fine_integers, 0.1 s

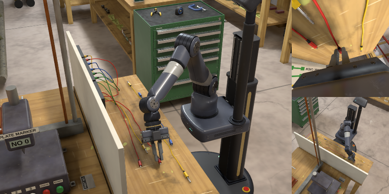R 487 416 42, 4 57 -82, -100 9 1, 11. Base. Camera 890 1478 1051, -27 -80 -53, -94 33 -3
48731,41599,4225,-17766,19534,5682,1138,0,0,0

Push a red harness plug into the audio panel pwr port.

47765,37767,7043,-16345,20524,5236,0,6,0,0
